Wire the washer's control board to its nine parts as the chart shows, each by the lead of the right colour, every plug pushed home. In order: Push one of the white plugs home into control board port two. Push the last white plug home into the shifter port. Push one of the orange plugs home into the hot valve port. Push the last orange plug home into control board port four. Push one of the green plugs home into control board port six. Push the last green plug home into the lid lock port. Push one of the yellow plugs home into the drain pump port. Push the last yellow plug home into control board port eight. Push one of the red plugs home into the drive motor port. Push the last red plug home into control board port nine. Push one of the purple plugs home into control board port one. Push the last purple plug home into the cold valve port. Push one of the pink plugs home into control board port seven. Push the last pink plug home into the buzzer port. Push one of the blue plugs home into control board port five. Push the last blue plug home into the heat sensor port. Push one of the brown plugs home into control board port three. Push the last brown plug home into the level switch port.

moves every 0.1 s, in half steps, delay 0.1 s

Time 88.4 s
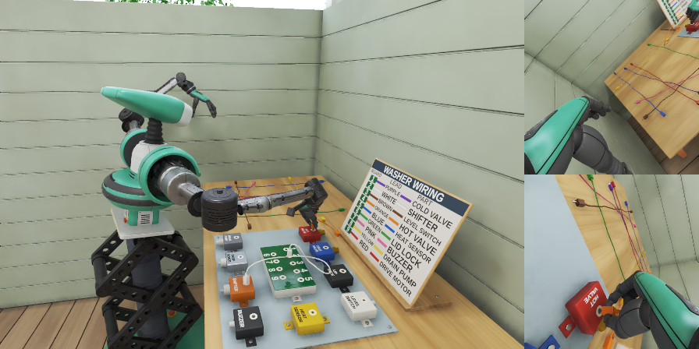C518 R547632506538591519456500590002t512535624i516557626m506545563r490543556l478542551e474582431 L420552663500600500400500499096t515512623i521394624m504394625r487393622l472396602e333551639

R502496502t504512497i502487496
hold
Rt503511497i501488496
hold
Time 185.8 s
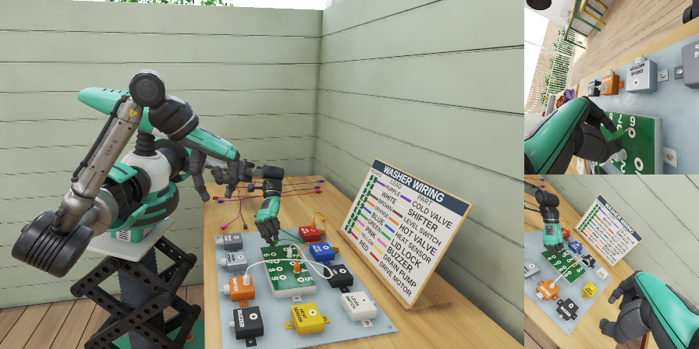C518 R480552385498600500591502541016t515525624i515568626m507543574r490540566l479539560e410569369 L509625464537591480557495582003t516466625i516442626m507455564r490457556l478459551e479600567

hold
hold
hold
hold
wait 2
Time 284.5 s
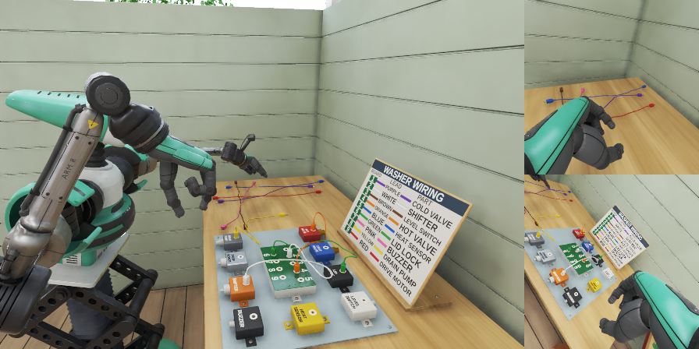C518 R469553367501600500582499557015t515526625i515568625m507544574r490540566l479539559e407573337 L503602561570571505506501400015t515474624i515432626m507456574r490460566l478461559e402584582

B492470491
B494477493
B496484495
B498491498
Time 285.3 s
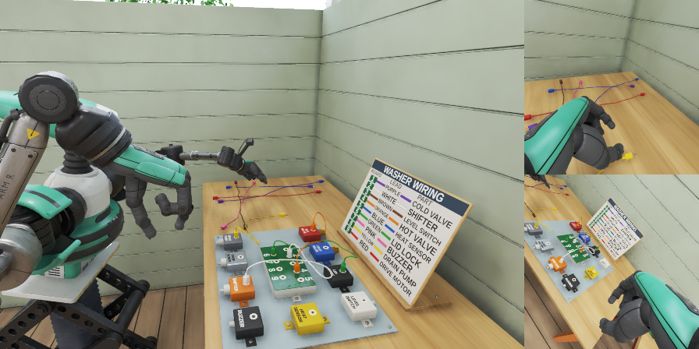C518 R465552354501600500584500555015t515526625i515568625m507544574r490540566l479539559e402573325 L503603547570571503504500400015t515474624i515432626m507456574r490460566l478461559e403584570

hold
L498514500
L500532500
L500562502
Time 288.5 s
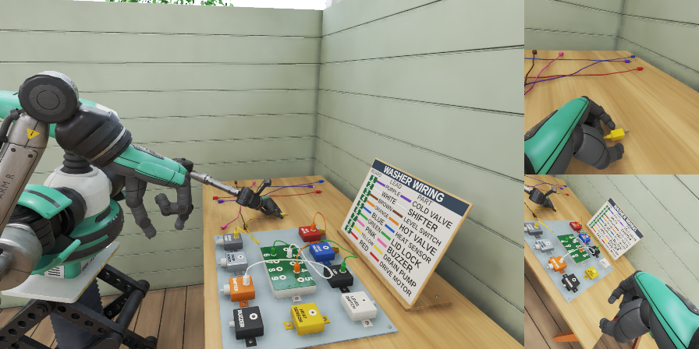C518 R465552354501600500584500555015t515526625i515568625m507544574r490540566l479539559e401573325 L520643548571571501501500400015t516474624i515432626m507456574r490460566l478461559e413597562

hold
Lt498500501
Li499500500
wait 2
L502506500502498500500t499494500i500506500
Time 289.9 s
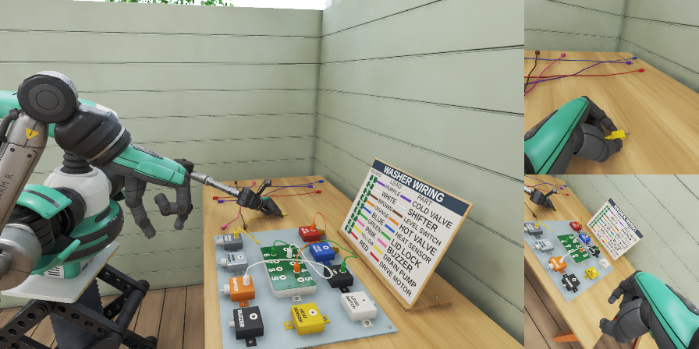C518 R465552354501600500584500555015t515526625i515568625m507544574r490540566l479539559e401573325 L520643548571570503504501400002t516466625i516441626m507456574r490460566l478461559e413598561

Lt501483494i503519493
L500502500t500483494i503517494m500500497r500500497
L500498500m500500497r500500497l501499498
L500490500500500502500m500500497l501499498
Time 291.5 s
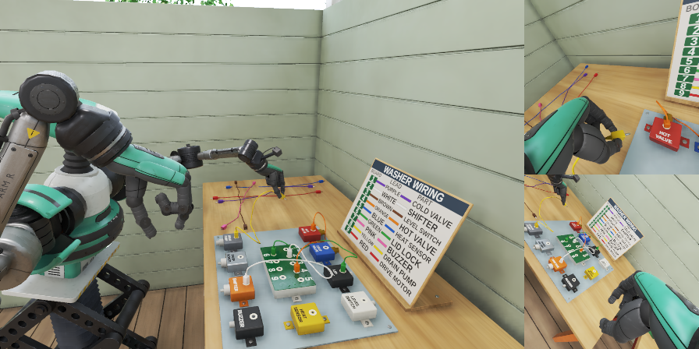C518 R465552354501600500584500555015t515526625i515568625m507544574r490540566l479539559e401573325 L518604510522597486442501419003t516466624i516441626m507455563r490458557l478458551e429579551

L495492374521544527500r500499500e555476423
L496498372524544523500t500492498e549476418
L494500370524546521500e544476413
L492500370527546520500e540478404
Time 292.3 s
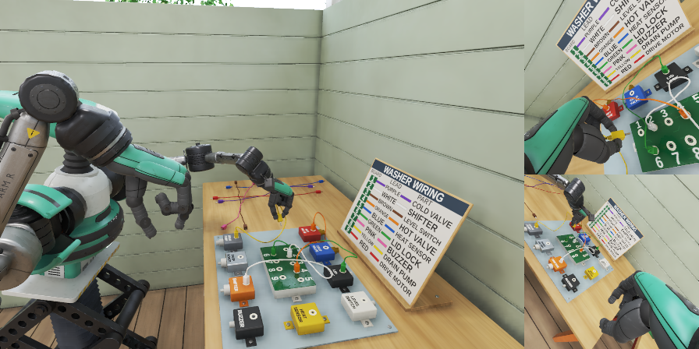C518 R465552354501600500584500555015t515526625i515568625m507544574r490540566l479539559e401573325 L514605460494598521405501469003t516466624i516441626m507455563r490457557l478458551e445571513

L492558409529542506500t502486496i502513496
L494574429525538505500t501485495i502515495
L495582454520530502500t502484494i503516494
L497574473512518500500t501483494i503518493
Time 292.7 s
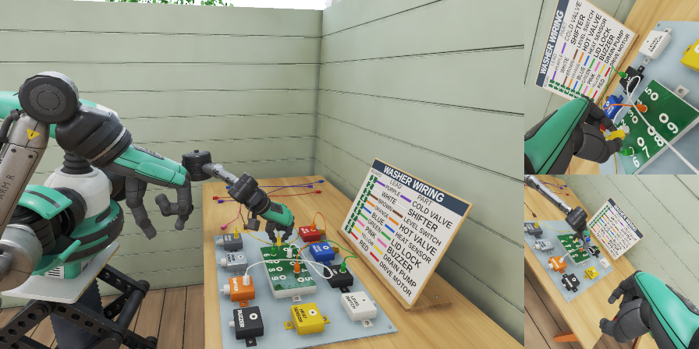C518 R465553354501600500584500555015t515526625i515568625m507544574r490540566l479539559e402573325 L512618445498592540400500494002t516465624i516441626m507455563r490457556l478458551e446575500

L498554487506510499500
L499534496t501489497i501512496
L498518500t501493498i501508498e500502502
L500508500
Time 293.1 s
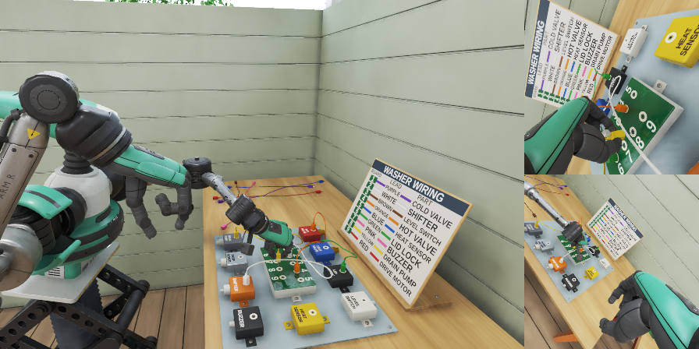C518 R465552354501600500584500555015t515526625i515568625m507544574r490540566l479539559e402573325 L512627443500590543400500499002t516465624i516441626m507455563r490457556l478458551e446579498

hold
hold
hold
L502500502
L504502503500498498500
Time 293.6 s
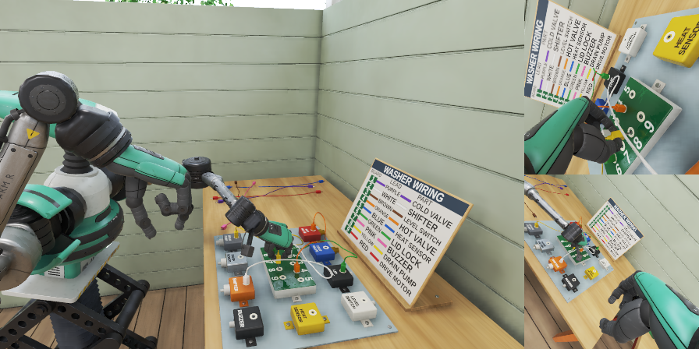C518 R465552354501600500584500555015t515526625i515568625m507544574r490540566l479539559e401573325 L512627443500591542400500499002t517465624i516441626m507455563r490457556l478458551e446579498

L504504503
L504506503
L503506505
L503508507
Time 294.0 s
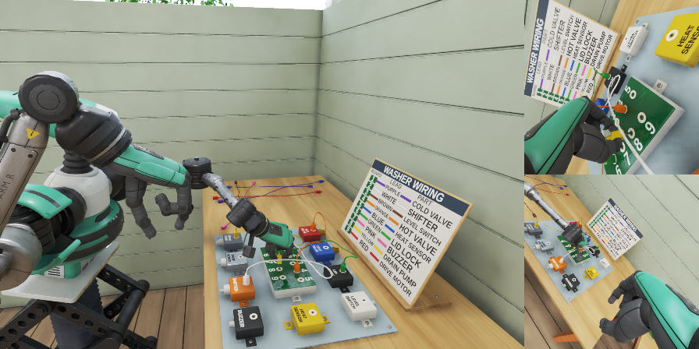C518 R465552354501600500584500555015t515526625i515568625m507544574r490540566l479539559e401573325 L513628444500590543400501498002t517465624i516441626m507455563r490457556l478458551e446579498

L501506504
L500506502
L499502496
L498502491
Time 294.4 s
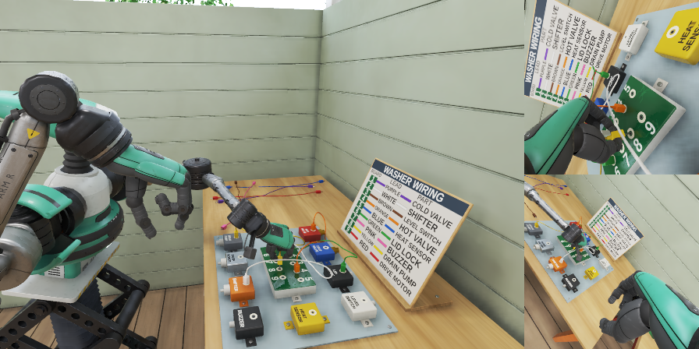C518 R465552354501600500584500555015t515526625i515568625m507544574r490540566l479539559e401573325 L513630445500591542400501498002t516465624i516441626m507455563r490457556l478458551e446580498

L498500489
L498500489
L498500489t501491497i502511496
L498500491t501489497i502513496
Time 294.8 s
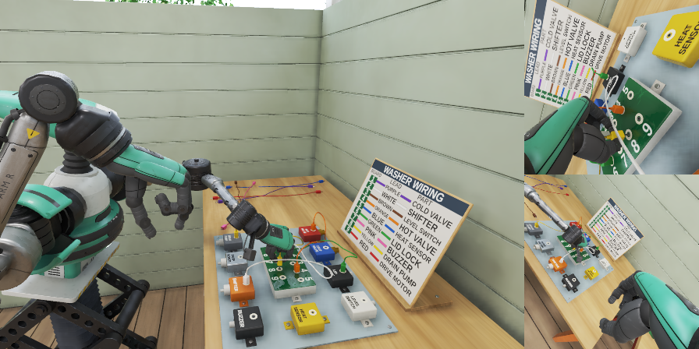C518 R465552354501600500584500555015t515526625i515568625m507544574r490540566l479539559e401573325 L513629443500590543400501498002t516465624i516441626m507455563r490457556l478458551e445580496

L499500494t501487496i502514495
Lt500492498i502510497
Lt500490497i502512496
Lt500492498i502510497
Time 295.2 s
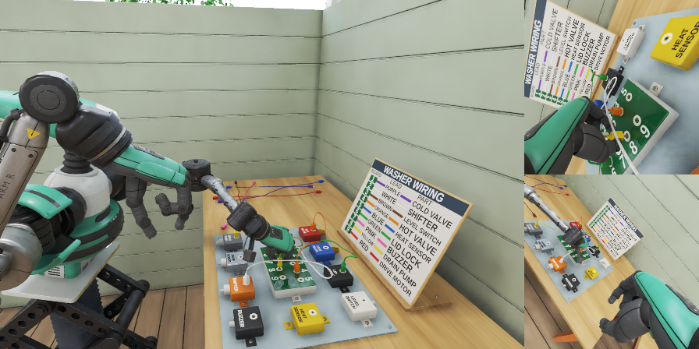C518 R465552354501600500584500555015t515526625i515568625m507544574r490540566l479539559e401573325 L513629442500590543400501498002t516465624i516441626m507455563r490457556l478458551e445580495

hold
Lt501491497i502511496
L498500502
L498502502t501490497
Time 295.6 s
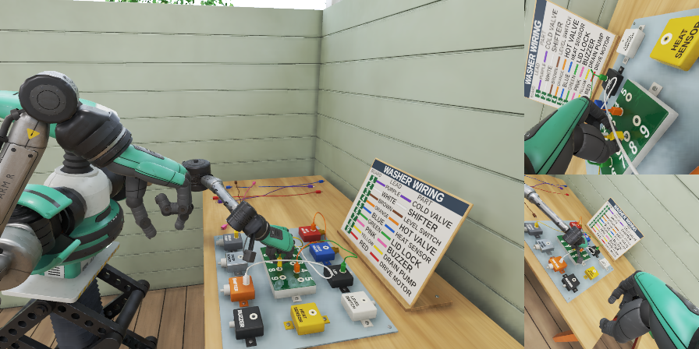C518 R465552354501600500584500555015t515526625i515568625m507544574r490540566l479539559e401573325 L513629442500590543400501498003t515466624i516441626m507455563r490457556l478458551e445580496

L498502502
L498504500t501489497i502512497
L498506500t501487496i502514495
L498508500t501485495i502516494
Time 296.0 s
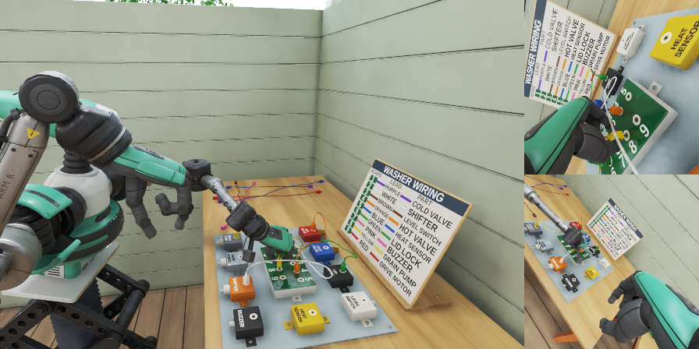C518 R465552354501600500584500555015t515526625i515568625m507544574r490540566l479539559e401573325 L513630442500590543400501498002t515465624i516441626m507455563r490457556l478458551e445580496

L498510502t502483494i503518493
L498510502t502481494i503519493
L500510502t503480493i504521492
hold
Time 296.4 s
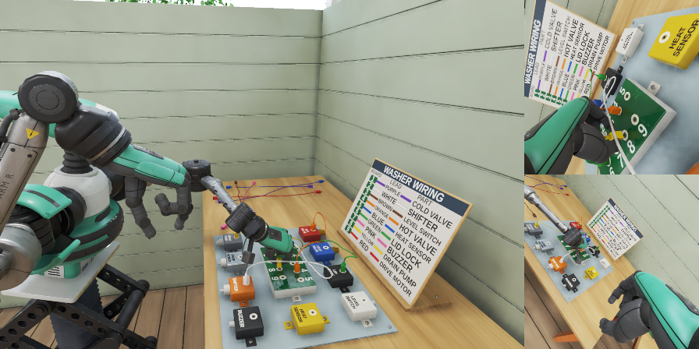C518 R465552354501600500584500555015t515526625i515568625m507544574r490540566l479539559e401573325 L513631442500591542400501498001t515465624i516441626m507455563r490457556l478458551e445581496

Li504522491
L498506502
hold
Li491515493
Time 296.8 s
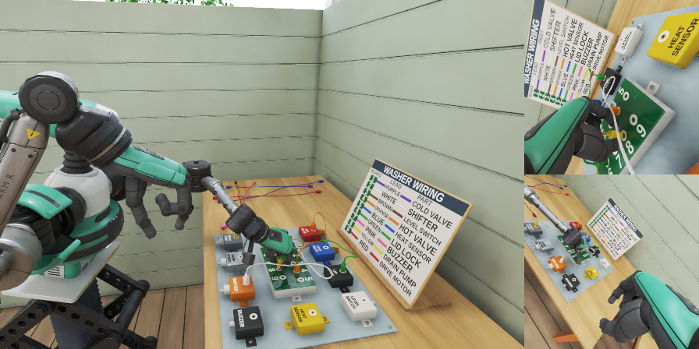C518 R465553354501600500584500555015t515526625i515568625m507544574r490540566l479539559e401573325 L513631442500591542400501498000t510462623i529447625m507455563r490457556l478458551e445581496

hold
L500500502
L499500506502500500500t509482494i498520492
hold
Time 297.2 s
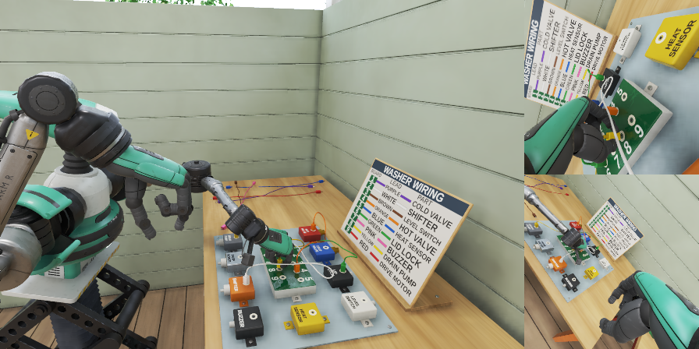C518 R465553353501600500584500555015t515526625i515568625m507544574r490540566l479539559e401573325 L513632441500591542400501499000t508463623i518443626m507455563r490457556l478458551e445581496

hold
Li503523490
hold
L500496508
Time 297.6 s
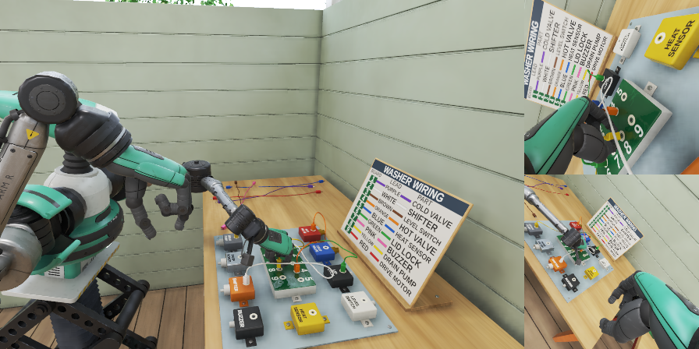C518 R465553354501600500584500555015t515526625i515568625m507544574r490540566l479539559e401573325 L513632441501591542400501499001t508465624i516442626m507455563r490457556l478458551e445581496

L501490506500498502500
L501480506
L503468507500500502500
L510452512494500501500
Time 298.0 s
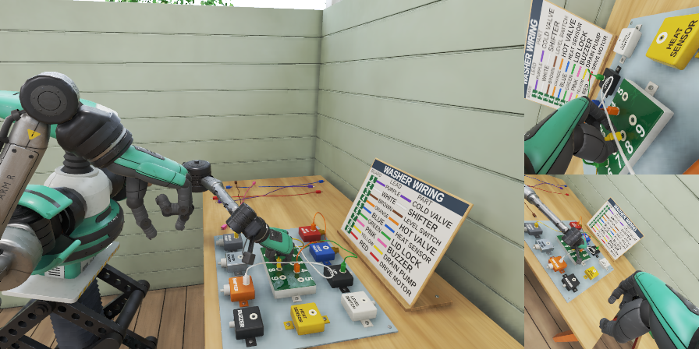C518 R465553354500600500584500555015t515526625i515568625m507544574r490540566l479539559e402573325 L513630442499591542400500498002t511465625i516442626m507455563r490457556l478458551e445580496

L525444519484500499500t506481494i504519493
L546438534472500498500t505487496i502514495r500499499
L567432551459500500500t505489497i502512496e502478558
L573436570451502500500t505488497i500513496
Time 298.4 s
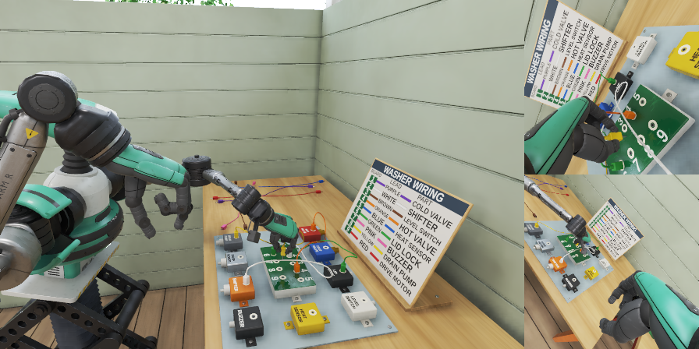C518 R465552354501600500584499555015t515526625i515568625m507544574r490540566l479539559e401573325 L519619446500596529400500499002t511465624i517442626m507455563r490457556l478458551e446576504

L566446587445502499500
L548466604443502499500t504485496i502515495
L526488620443502500500t504483494i502517493
L503514623443502500500t504481494i502519492e454552635
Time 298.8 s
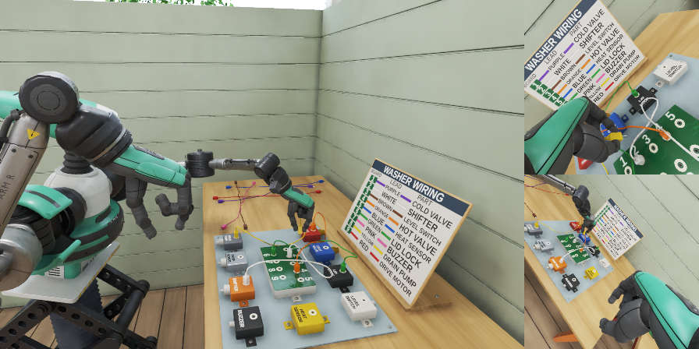C518 R465552354501600500584499555015t515526625i515568625m507544574r490540566l479539559e402573325 L531610462500600492400500500002t512466625i517442627m507455563r490457556l478458551e443580525

L484538619443500500500t504479493i502521491e436562634
L463560609445500501500t505478492i503522490e419570624
L449576600445502501500e406574611
L445584587447502499500
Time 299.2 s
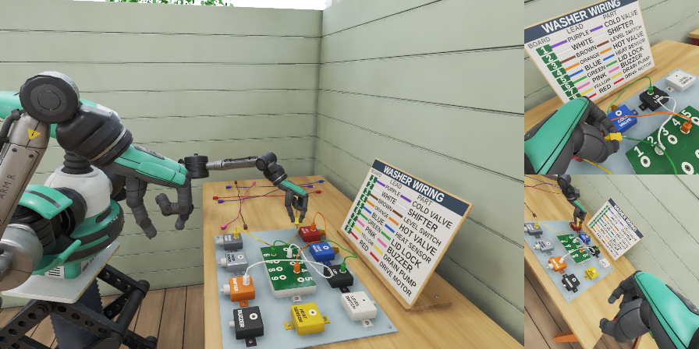C518 R465552354501600500584500555015t515526625i515568625m507544574r490540566l479539559e402573325 L528617484499590456400500501001t510465624i516443626m507455563r490457556l478458551e427593550

L450586575453502501500
L462576556465500501500
L477562534477500501500
L489544514
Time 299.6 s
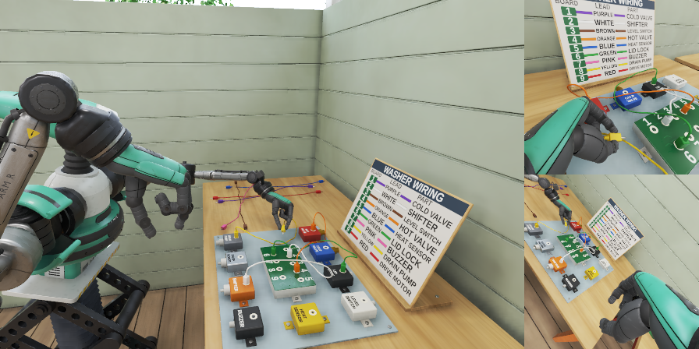C518 R465552354501600500584500555015t515526625i515568625m507544574r490540566l479539559e402573325 L519632497499573432400500501001t509465624i517444626m507455563r490457556l478458551e414603559

L495530505496502501500t507484495i502516494
L498518500t507489497i501511496
hold
hold
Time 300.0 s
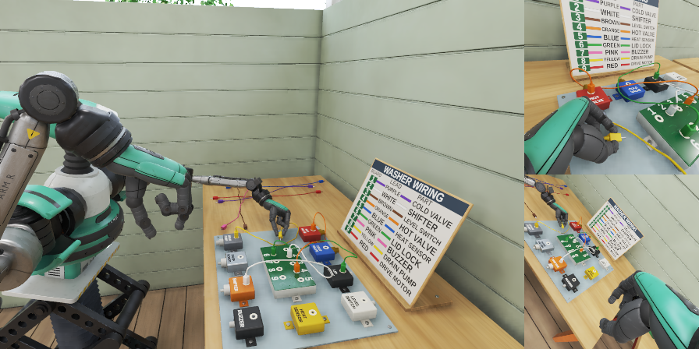C518 R465552354501600500584500555015t515526625i515568625m507544574r490540566l479539559e402573325 L518638498498571429400500502002t510466624i516443626m507455563r490457556l478458551e413605559

hold
L498502500
L500506500
L500510500
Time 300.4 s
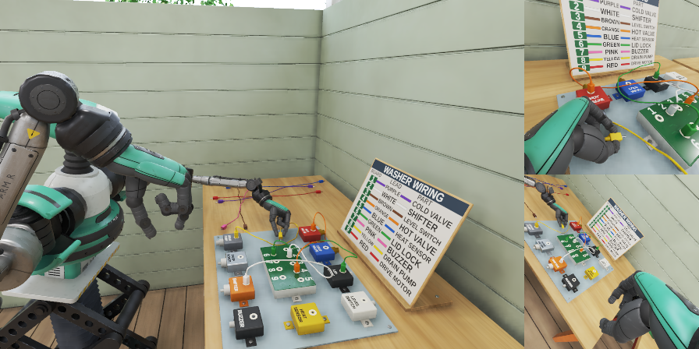C518 R465552354501600500584500555015t515526625i515568625m507544574r490540566l479539559e402573325 L518638498498571429400500502003t511466625i516443626m507455563r490457556l478458551e413605559

L500510500
L500510500
L500510500
L498512500
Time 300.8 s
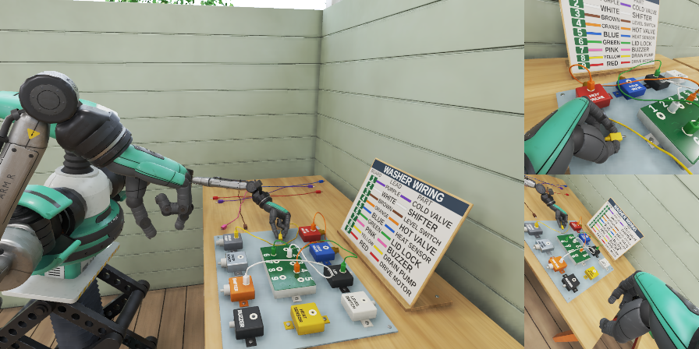C518 R465552354501600500584500555015t515526625i515568625m507544574r490540566l479539559e402573325 L518640498498571429400500502003t511466625i516443626m507455563r490457556l478458551e413606559

L500498500t504486496i502513495
L500494500t503485496i502515495
hold
hold
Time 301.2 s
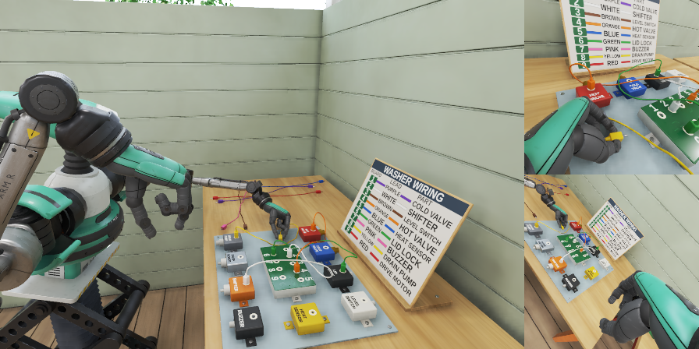C518 R465552354501600500584500555015t515526625i515568625m507544574r490540566l479539559e402573325 L518640498498571429400500502002t513466625i516443626m507455563r490457556l478458551e413606559

hold
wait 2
Lt503489496i502511496m500501501r500501502l500500501
Lt502498498i500500498m500502504r500504503
Lt502507499i499491499m500503508r500502508l501503506
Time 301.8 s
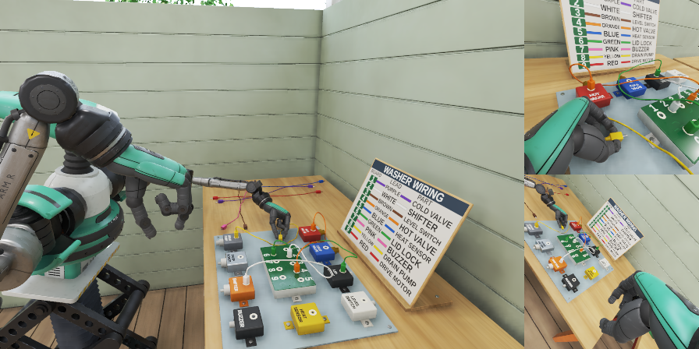C518 R465552354501600500584500555015t515526625i515568625m507544574r490540566l479539559e402573325 L518640498498571429400500502002t513466625i516443626m507455563r490457556l478458552e413606559

L498498498t502508500i499489500m499501509r500502508l501502507
Lt501509500i499489500
L500494500t501504500i500495500m499499504r500500503l500500503
L500492502t500501500i500499500r500500502
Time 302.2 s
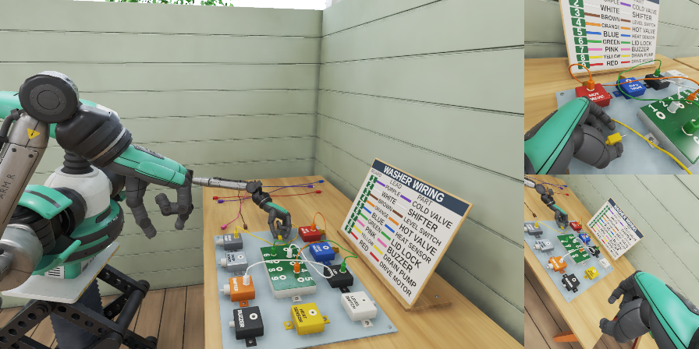C518 R465552354501600500584500555015t515526625i515568625m507544574r490540566l479539559e402573325 L518640498498571429400500502015t515475624i515431625m506457573r490460565l479460558e413605559

L500484502i500501500
L499478504
L497474514
L495478525
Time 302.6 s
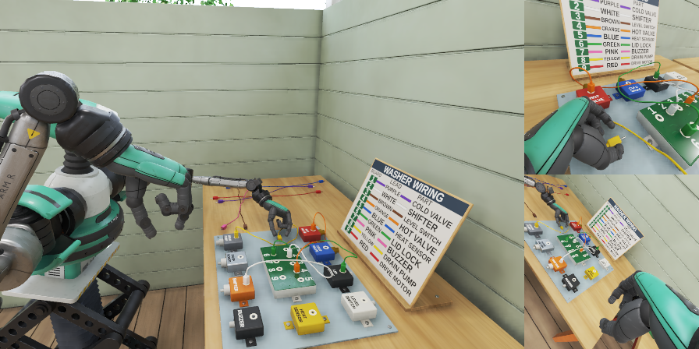C518 R465552354501600500584500555015t515526625i515568625m507544574r490540566l479539559e402573325 L518637499498571429400500502016t515475624i515431625m506457574r490460566l479461559e413604560

L494484540500498500500
L493488545
L494492542
L496496528
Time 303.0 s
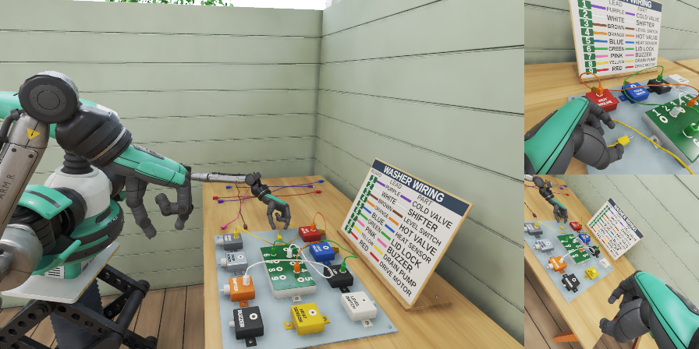C518 R465552354501600500584500555015t515526625i515568625m507544574r490540566l479539559e402573325 L517633506499571429400500501016t515475624i515431625m506457574r490460566l479461559e410603562

L499498514
hold
hold
hold
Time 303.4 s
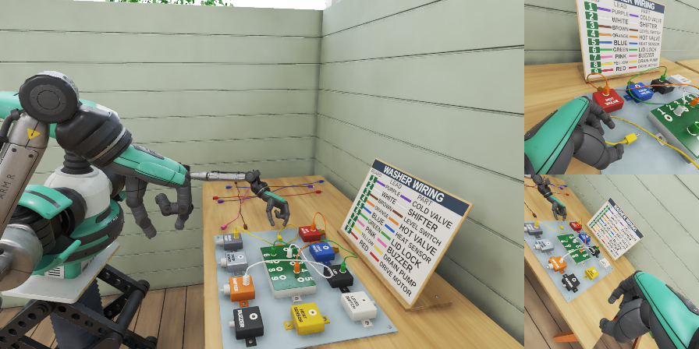C518 R465552354501600500584500555015t515526625i515568625m507544574r490540566l479539559e402573325 L516633509499571429400500501016t515475624i515431625m506457574r490460566l479461559e410603562

L497504493500496500500
L497508485500492500500
L497514473500486500500
L497518465500484500500
L495524464500484500500
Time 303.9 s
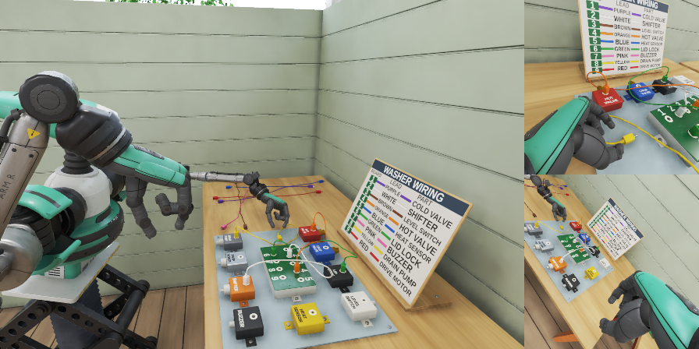C518 R465552354501600500584500555015t515526625i515568625m507544574r490540566l479539559e402573325 L516635505504571429400500494016t515475624i515431625m506457574r490460566l479461559e408603563

L496526469500488500500
L498524479498492500500
L499522485
L499516494
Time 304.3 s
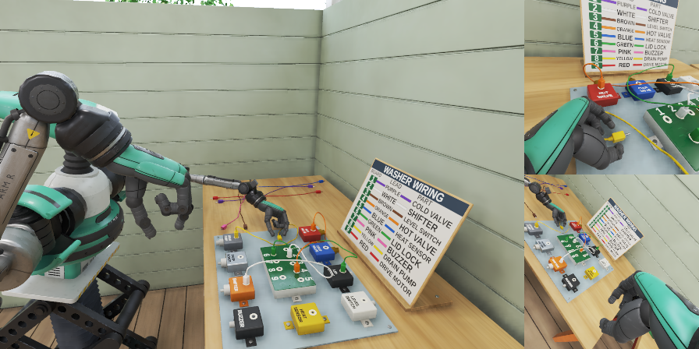C518 R465552354501600500584500555015t515526625i515568625m507544574r490540566l479539559e402573325 L516640500509570429401500487016t515475624i515431625m506457574r490460566l479461559e408604563

L501508496
L500504500
L500502500502500500500
hold
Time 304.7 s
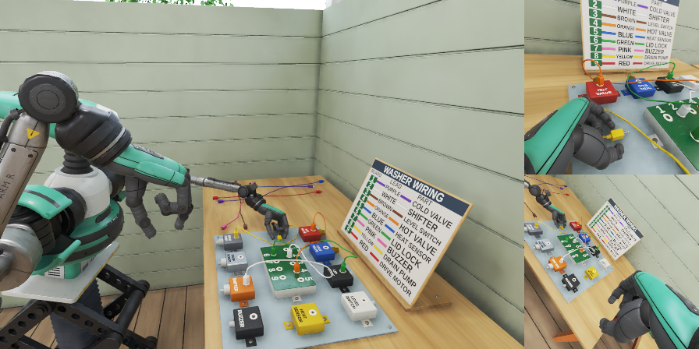C518 R465552354501600500584500555015t515526625i515568625m507544574r490540566l479539559e402573325 L516642499509570429401500487016t516475624i515431625m506457574r490460566l479461559e408605562

hold
L498502500500498500500t499498500i499503500
L498502498500494500500t499496500i499505500e497492505
L498502498500494500500i500505500
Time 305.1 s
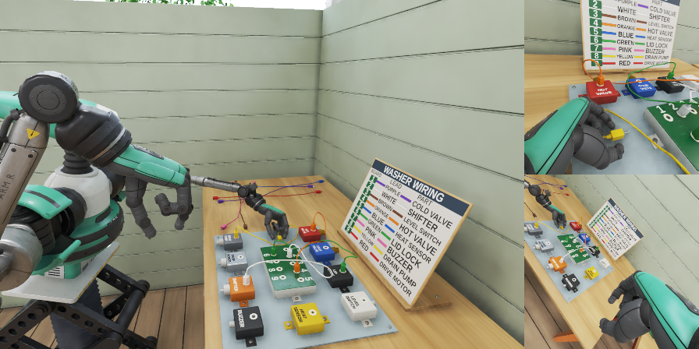C518 R465552354501600500584500555015t515526625i515568625m507544574r490540566l479539559e402573325 L516641499511570430401500485014t515473624i515433626m506457574r490460566l479461559e408604563

Lt500496500i501506500
Lt500496500i501506500
Li500506500
Lt499496500i500506500
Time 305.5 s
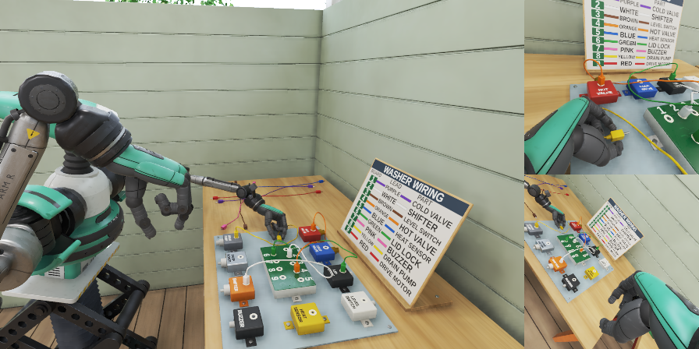C518 R465552354501600500584500555015t515526625i515568625m507544574r490540566l479539559e402573325 L516642499511570430401500484006t516469624i516439626m506457574r490460566l479461559e408603563

Lt499496500i500506500
Lt499496500i501507500
Lt499493498i501509497r500500499
Lt501485495i503516494m501500497r500500497l500500498
